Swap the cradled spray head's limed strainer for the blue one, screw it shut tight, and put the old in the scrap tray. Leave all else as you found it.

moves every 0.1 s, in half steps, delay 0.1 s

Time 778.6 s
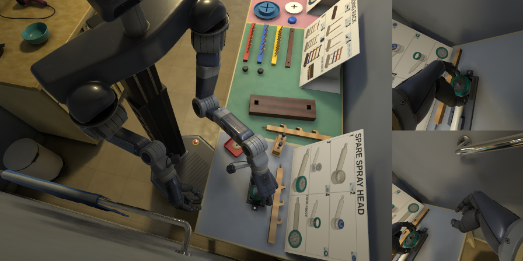C563 R488711290575564486481500402010t515529624i515565626m507543574r490540566l478539559e388696362 L544738303499600500451500587064t515493625i524414625m506414625r490459566l478460558e494709389

L494502501502392501500l501501501
L496500502503392500500e456458427
L497500500503392500500
L496500499503390500500
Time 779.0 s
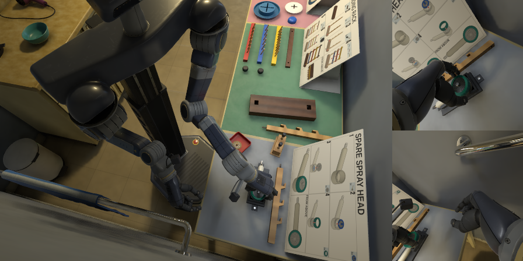C563 R487711290575564486481500402010t515529624i515565626m507543574r490540566l478539559e388696362 L544738303499600499403499525064t515493625i524414625m506414625r490459566l479461559e482702378

L497498500503390500500
L499496502502390501500
L502496501502394501500
L502494501501428498500
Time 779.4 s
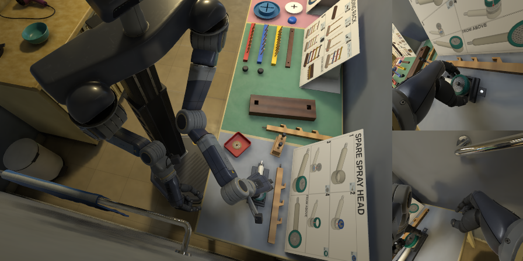C563 R487711289575564486481500402010t515529624i515565626m507543574r490540566l478539559e388696362 L544738302499600500417499445064t515493625i524414625m506414625r490459566l479461560e483688357

L500494503501472498500
hold
hold
L499498502499502502500t500498500i500502500m500503500
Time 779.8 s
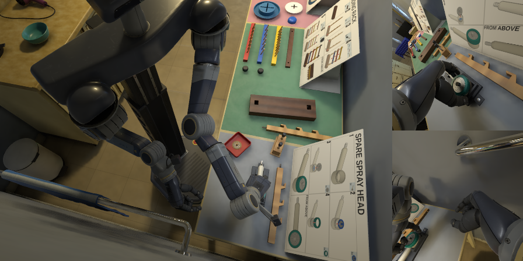C563 R487711290575564486481500402010t515529624i515565626m507543574r490540566l478539559e387696362 L544738302500600501438500421064t515493625i524414625m506414625r490459566l479461559e489681349

L499500502499504502500t500489500i500511500m500511500
L500502503500506500500t500488500i500512500m500511500
L500500503500506500500t500497500i500501500m500501500
L500498503500504500500t500486498i499503499m500503498r500500498l500499498
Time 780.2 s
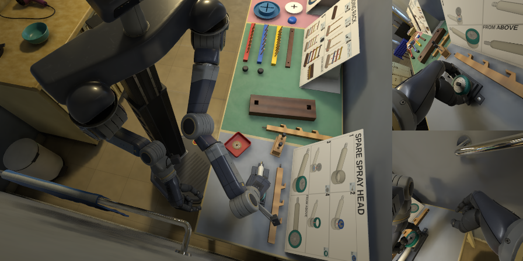C563 R487711290575564486481500402010t515529624i515565626m507543574r490540566l478539559e387696362 L544738302499600500437500423054t515488625i524419626m506419626r490459566l479461559e489681350

L499500502500512500500t501474495i498509499m500509497r500500497l500500497
L500500503500546500500t502470493i498514498m500513496e466532534
L499500504500584500500t502469493i499519497m500517496r500500497l501500498
L499500504500602500500m500518496r500500497l501499498
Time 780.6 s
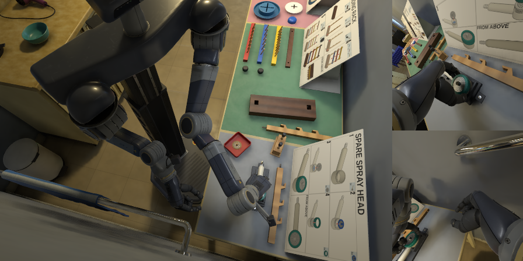C563 R487711289575564486481500402010t515529624i515565626m507543574r490540566l478539559e387696362 L544738302499600500429500429052t516485624i523418625m506419625r490459564l479461557e485685353

L499498504500604500500l501499498
L499500502498604499500t501469492r499500497l500500498
L499500502500606500500t501468492m500516496l500500498e511550584
L499500502500606500500
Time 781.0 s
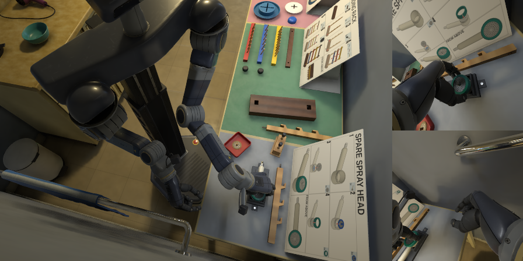C563 R487711290575564486482500402010t515529624i515565626m507543574r490540566l478539559e388696362 L544738303499600500400499506051t516486624i524419625m506420625r490459561l479460555e481700373

L497500503499604502500r500499497l500499498
L496498502499602502500
L497498500498600499500e549518525
L496500502500600500500r500499498l500499499e556510507
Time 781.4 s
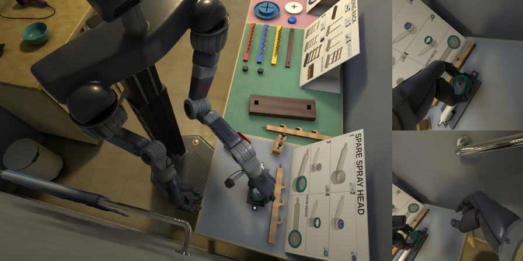C563 R488711290575564486482500402010t515529624i515565626m507543574r490540566l478539559e388696362 L544738303499600501434499575051t515485624i524419625m506420625r490459558l479459552e488707386

L497502503500600503500
L497502503500602503500
L496500502499604502500
L496502502500606500500
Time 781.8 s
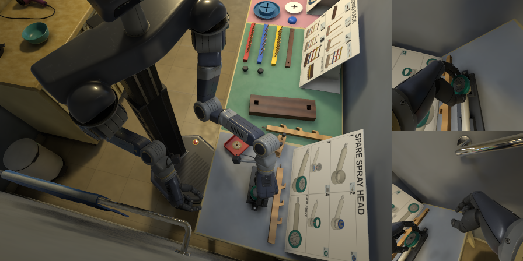C563 R488711290575564486481500402010t515529624i515565626m507543574r490540566l478539559e388696362 L544738303500600501504499600051t514485624i524420625m506420625r490458556l478458551e499707382

L497502503500604500500
L497500503502580501500
L497500503502550501500t506468492r500499500
L497500503500534500500
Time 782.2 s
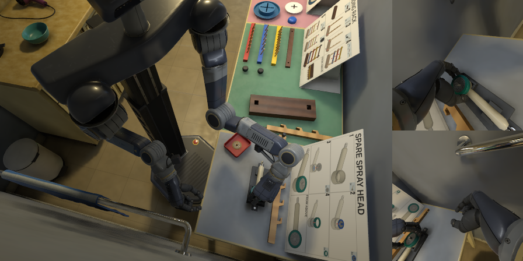C563 R488711290575564486481500402010t515529624i515565626m507543574r490540566l478539559e387696362 L544738302500600500565500576051t513486624i524420625m506420625r490458556l478458551e511700370

L497500503500530500500
L496500505500530500500
L496500505500532500500
L497500503500532500500
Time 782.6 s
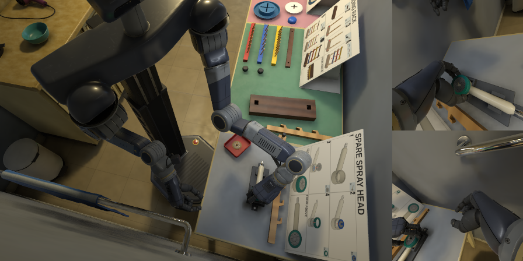C563 R488711290575564486481500402010t515529624i515565626m507543574r490540566l478539559e387696362 L544738302500600500585500553051t515486624i524420625m506421625r490457556l478458551e516697366

L497500503502530501500
L497500503502530501500e515478479
L496500505500530500500
L496500505500532500500t499467492
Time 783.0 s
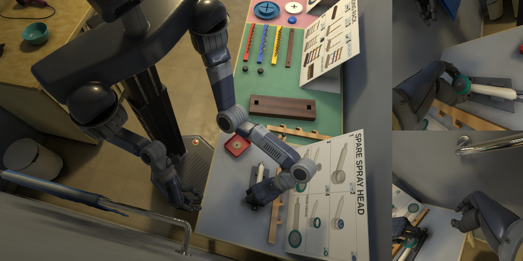C563 R488711290575564486481500402010t515529624i515565626m507543574r490540566l478539559e387696362 L544738302499600500595501531051t519487624i524420625m506422625r490457556l478458551e520692362

L496500505500532500500
L496500505500524500500
L496500505501516498500t496467492m500513497
L496500505501512498500
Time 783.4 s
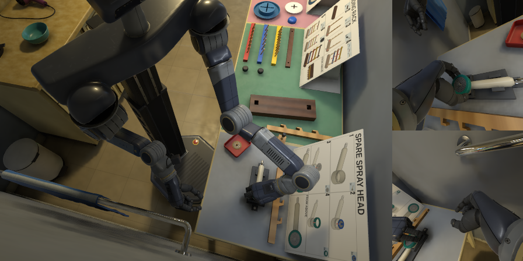C563 R488711290575564486481500402010t515529624i515565626m507543574r490540566l478539559e387696362 L544738302499600500599501511051t520487624i523420625m506422625r490457556l478458551e524689359

L498500506500512500500t494467492
L499500504502512501500
L497500503502512501500
L499498504498498499500t493467492
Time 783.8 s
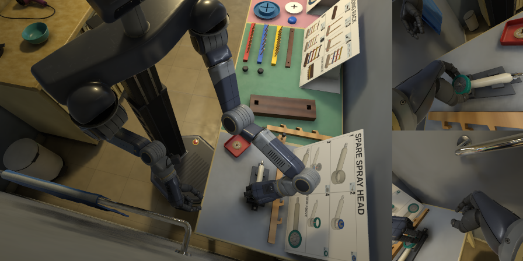C563 R487711290575564486481500402010t515529624i515565626m507543574r490540566l478539559e387696362 L544738302499600500600501503051t520487624i523420625m505423625r490457556l478458551e525687358

L499498504498494499500t491467492
hold
hold
hold
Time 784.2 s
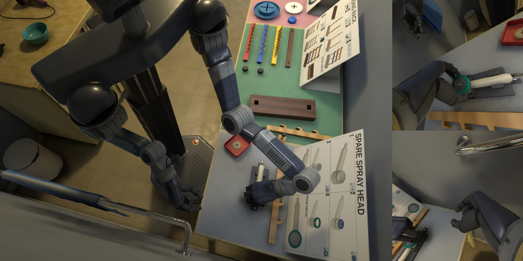C563 R487711290575564486481500402010t515529624i515565626m507543574r490540566l478539559e387696362 L544738302499600499600501505051t519487624i523420625m505422625r490457556l478458551e525688358

L499500502501508498500t492467491m502513496
L497500503501512498500
L497498503501510498500t490467491
hold
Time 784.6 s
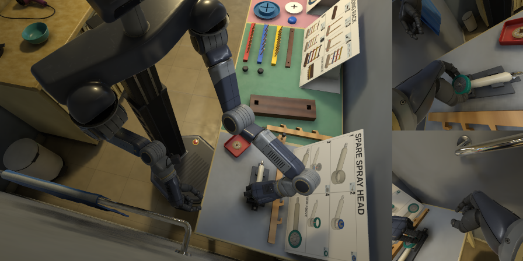C563 R487711290575564486481500402010t515529624i515565626m507543574r490540566l478539559e387696362 L544738302500600500600500501051t519487624i523420625m505422625r490457556l478458551e525687358

hold
Lt494483497i500508499m501507498
Lt501500500i500500501m500501500
Lt500501500i500499500m500499500
Lt500502500i500497500m500497500
